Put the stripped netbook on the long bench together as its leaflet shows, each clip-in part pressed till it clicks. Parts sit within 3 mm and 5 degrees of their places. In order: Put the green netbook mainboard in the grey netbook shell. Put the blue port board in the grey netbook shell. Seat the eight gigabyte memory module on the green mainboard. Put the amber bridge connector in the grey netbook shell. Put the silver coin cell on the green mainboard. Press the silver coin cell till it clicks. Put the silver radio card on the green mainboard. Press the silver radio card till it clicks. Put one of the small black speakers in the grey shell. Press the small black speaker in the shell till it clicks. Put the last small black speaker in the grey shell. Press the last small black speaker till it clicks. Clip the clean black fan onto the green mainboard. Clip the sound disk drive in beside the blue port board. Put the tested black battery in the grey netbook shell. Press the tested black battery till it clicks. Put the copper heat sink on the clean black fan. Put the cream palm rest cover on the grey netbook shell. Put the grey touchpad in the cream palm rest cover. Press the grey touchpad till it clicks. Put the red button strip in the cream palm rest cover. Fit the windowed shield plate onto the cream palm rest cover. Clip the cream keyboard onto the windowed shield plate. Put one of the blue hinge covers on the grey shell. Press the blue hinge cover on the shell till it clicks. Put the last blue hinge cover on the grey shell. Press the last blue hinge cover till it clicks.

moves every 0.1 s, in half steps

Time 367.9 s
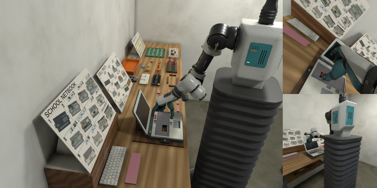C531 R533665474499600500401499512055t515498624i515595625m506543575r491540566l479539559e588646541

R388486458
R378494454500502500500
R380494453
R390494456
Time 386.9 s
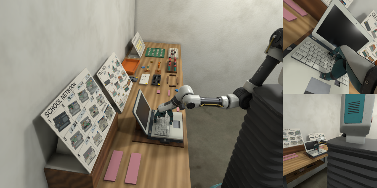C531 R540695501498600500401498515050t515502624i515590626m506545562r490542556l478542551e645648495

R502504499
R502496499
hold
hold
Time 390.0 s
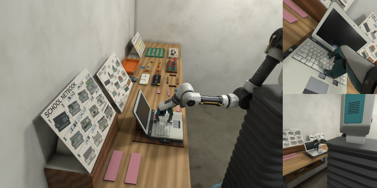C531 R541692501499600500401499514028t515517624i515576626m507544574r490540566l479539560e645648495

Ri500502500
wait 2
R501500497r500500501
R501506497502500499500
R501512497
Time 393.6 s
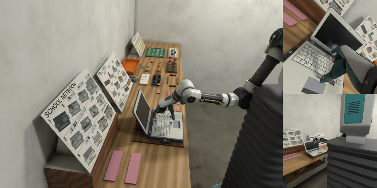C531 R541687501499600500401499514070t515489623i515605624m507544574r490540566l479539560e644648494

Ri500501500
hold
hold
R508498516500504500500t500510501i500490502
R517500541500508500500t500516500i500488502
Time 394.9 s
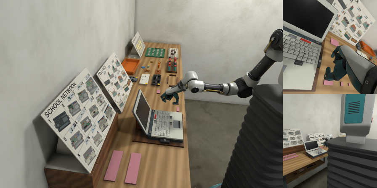C531 R555688542498600497408499540023t516521607i516576608m507544574r490540566l479539560e659648529

R546502628496524501500t500500499i501496498l500500499
R546502628496524501500t500502499i501493496m500500497r500500498l500500498
R546502628498524501500t500499500i500499500m500500501r499500500l500500501
R546502628498524501500t500500501i500498500m500500501l500500501
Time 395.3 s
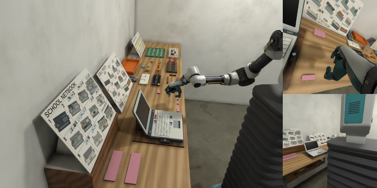C531 R563690567496600495416500554019t516522606i517571607m507544572r490540565l479539558e667639549

R543502627498524501500t500499501i499502501
R543502627497524503500i500501500
R543502627499524503500
R544502624499524503500
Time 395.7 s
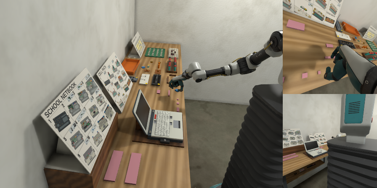C531 R571691591494600494425500566021t516522607i517572607m507544574r490540566l478539560e672627564

R542506619498524501500
R540514613499522503500
R529528583499516503500
R518538549501510502500
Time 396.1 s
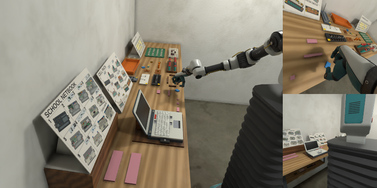C531 R578693611492599493434500575021t516522607i517572607m507544574r490540566l478539560e671621568

R508530516
R503514501
hold
hold
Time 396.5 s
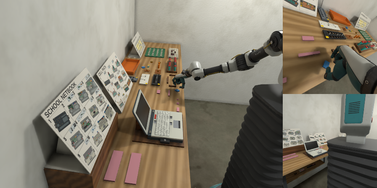C531 R579698615491599493436500577021t516522607i517572607m507544574r490540566l478539560e669624566

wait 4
R499496496
hold
hold
hold
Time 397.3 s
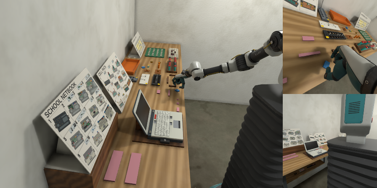C531 R579698615491599493436500577021t516522607i517572607m507544574r490540566l478539560e669624566

R501516497
R501532497499498498500
R500542496
R499534496
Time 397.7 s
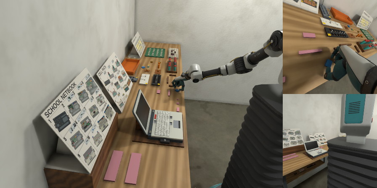C531 R579704615492599493436501577021t516522607i517572607m507544574r490540566l478539560e666627562

R500522496
hold
hold
hold
hold
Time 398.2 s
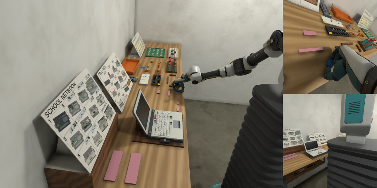C531 R579707614492599493436500577021t516522607i517572607m507544574r490540566l478539560e664629560

Rt501505500i500495501
R499496498
Ri501495500
Ri501495500
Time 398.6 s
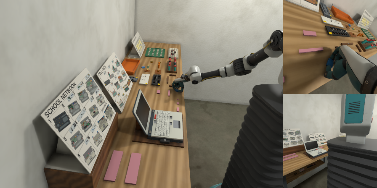C531 R579706615492599493436500577015t517525607i517568608m507544574r490540566l478539560e664629560

Rt500500499i501497498
Rt500503498i501495497m500500497r500501498l501500498
Rt500506497i501493496r501500497
Rm500500497l501500497
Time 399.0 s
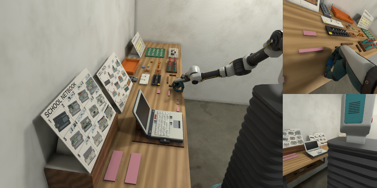C531 R579706615492599493436500577014t517526606i518566607m507544571r490540564l479539558e664629560

Rt500508497i501492497m500500497r500500497
R502486499m500500497r500500497l501500497
R502466499m500500497r500500497
R500440494502502499500
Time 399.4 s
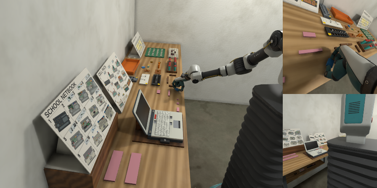C531 R579703615492599493436500577014t517526607i517567608m507544568r491540560l480539555e665628561

R497414482502506499500m500500497r500500497l500500498
R493418452500516500500
R487444413500528500500m500500497l500501498
R481476381498538501500r499501499
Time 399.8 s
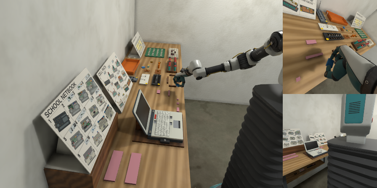C531 R578691604491600495446500584014t517526607i517567608m507544564r491540558l479540552e672622568

R476490368500542500500
R474496367500544500500m500501499r500501499l500501499
R474498367500544500500
R475498369499544498500
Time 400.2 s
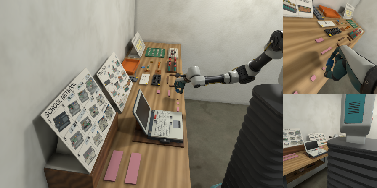C531 R573690580490599498472499596014t517526607i517567608m507545563r490541557l479541551e668638551

R476498366499544498500r499501499l500501499
R475498364499544498500
R476498366500542500500
R476498366500542500500r500502499
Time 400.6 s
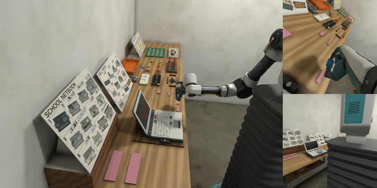C531 R569690556489599500500500600014t517526607i517567608m507545563r490541556l478542551e656648525

R476498368500542500500
R477498370500542500500
R477498370500542500500
R479498380499540498500
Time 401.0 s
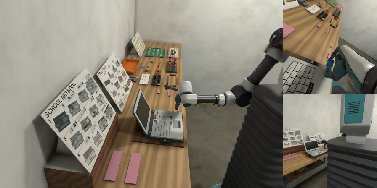C531 R564690531490599503527500596014t517526607i517567608m507545563r490543556l478542551e644648501

R484498399499534498500
R489496430500524500500
R495496463
hold
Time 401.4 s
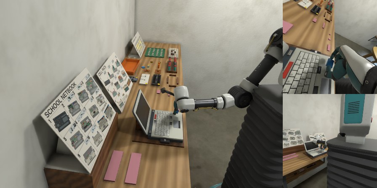C531 R562690519491599505540499591014t517526607i517567608m507545563r490543556l478542551e636643491

R504498499498500501500
hold
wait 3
R502498499
R503498501
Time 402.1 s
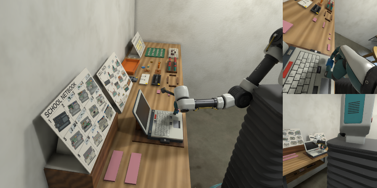C531 R562690519491599504540500591014t517526607i517567608m507545563r490543556l478542551e637643491

hold
hold
hold
B501500501
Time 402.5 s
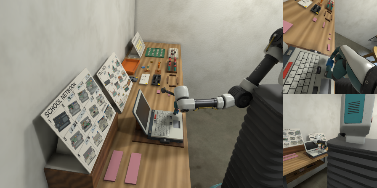C531 R562690520491599504540500592014t517526607i517567608m507545563r490543556l478542551e637643491

B505501510
B514502527
B524504545
B531506558
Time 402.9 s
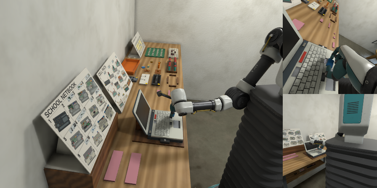C531 R551690507490599503532500595014t517526606i517567608m507545563r490543556l478542551e629643486

B534507564
B533506562
B528505553
B520504537
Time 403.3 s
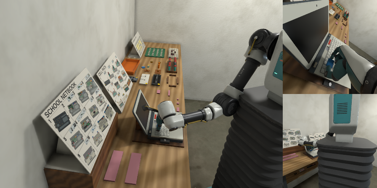C531 R531691479490600502516500599014t517526607i517567608m507545563r490543556l478542551e613643472

B510502518
hold
hold
hold
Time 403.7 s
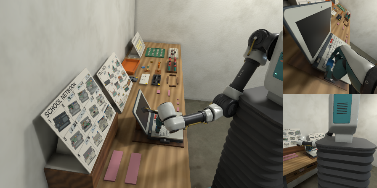C531 R531690477490599501514500599014t517526606i517567608m507545563r490543556l478542551e610644469

hold
hold
hold
hold
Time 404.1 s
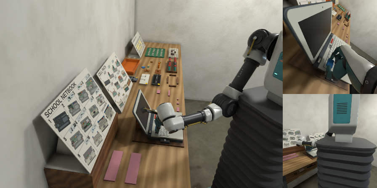C531 R530690477490599502514500599014t517526607i517567608m507545563r490543556l478542551e610643469

hold
hold
R485496501
R467496502500498500500
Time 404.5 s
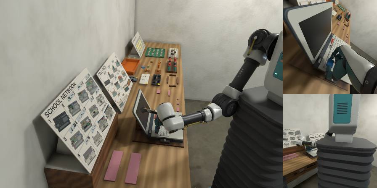C531 R529690477490599501514500599014t517526607i517567608m507545563r490543556l478542551e609643469

R455498504
R459502505
R475502503
hold
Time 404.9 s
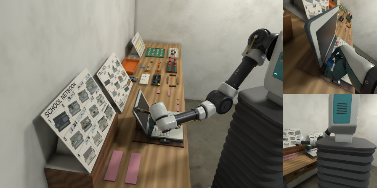C531 R522691478490600501513500599014t517526606i517567608m507545563r490543556l478542551e602639469

hold
hold
hold
R497512499500498500500
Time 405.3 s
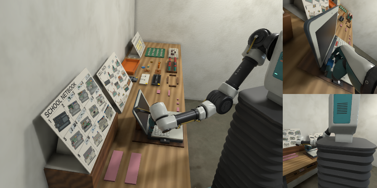C531 R522691478490599501513500599014t517526606i517567608m507545563r490543556l478542551e602639469

R494522500499498498500
R494520500
hold
hold
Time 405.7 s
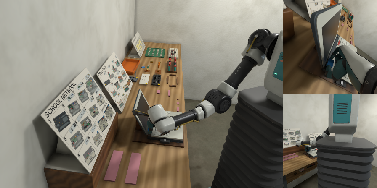C531 R520695478491600501513500599014t517526606i517567608m507545563r490543556l478542551e600638469

hold
hold
hold
R504500499501498504500
R504502499503498507500
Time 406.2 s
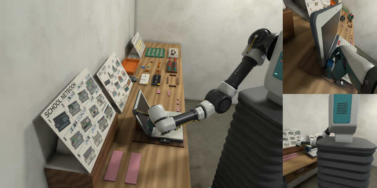C531 R521695478491600501512500599014t517526606i517567608m507545563r490543556l478542551e600638469

R504504500503498509500
R502504499
R502506499501500504500
R502506499
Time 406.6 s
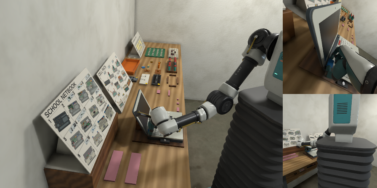C531 R521696478486599502511499599014t517526606i517567608m507545563r490543556l478542551e602640469

R502504499
hold
R502496499
hold
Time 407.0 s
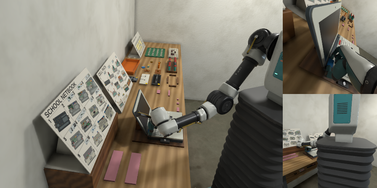C531 R521697478485599502512499599014t517526606i517567608m507545563r490543556l478542551e602640469

hold
hold
hold
hold
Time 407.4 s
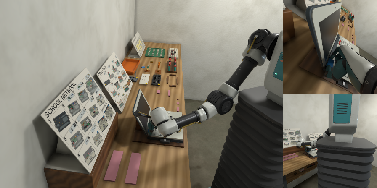C531 R521697478486599502512499599014t517526606i517567608m507545563r490543556l478542551e602640469

Rt500505498i501494498
Rt500501500i500498500
Rt500498500i500501500
Rt500496501i500504500
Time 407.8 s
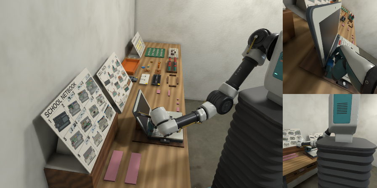C531 R521697478486599502512499599016t517525606i517568608m507545563r490543556l478542551e602640469

Rt500496501
Rt500498500
R504496499m500499505r500498504l500498504
Rm500498507r500499503l500499503
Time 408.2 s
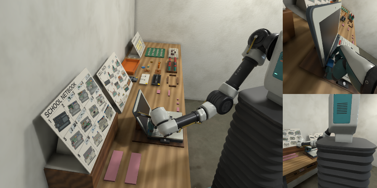C531 R521697478486599503512499599020t517522607i517571608m507544566r490542558l478541553e602640469

R504494500m500499507r500498506l501498505
R504486505499500498500m500500506l500499503
R503480514499502496500
R505482526498504494500r500500502l500500502
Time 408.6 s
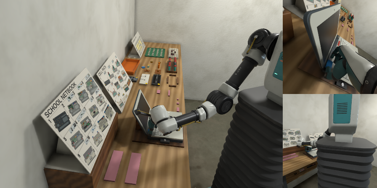C531 R521695480487599502512500599019t517522606i517571608m507543573r490540562l478539556e603640470

R505490530498504494500m500500501r500500502
R506496521r500500502l501500502
Rr500500502
Rr500500502l500500502
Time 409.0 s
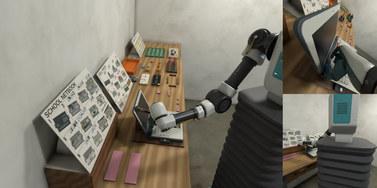C531 R521694484489599501514500599019t517522606i517571608m507543574r490540565l479539558e602640473

Rl500500501
hold
R502498499
R500502500499500498500
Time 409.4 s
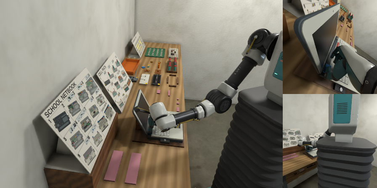C531 R522695483489599501514500599019t517522606i517571608m507543574r490540566l478539559e602640473

R500508500
R502512499
R504516499
R506522498
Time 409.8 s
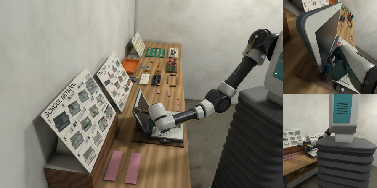C531 R521696483490599501514501599019t517523605i517571608m507543574r490540566l478539559e601640473

R504526500t500499501
R505528502t500498502
R505528502
hold
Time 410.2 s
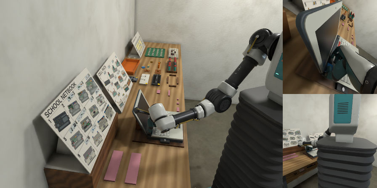C531 R521696483489599500513502599018t516524604i517571608m507543574r490540566l478539559e601639473

R507528502t501497504
Rt501496504
R508520504t501496505
R508508504t502495505
R507496502t502495505
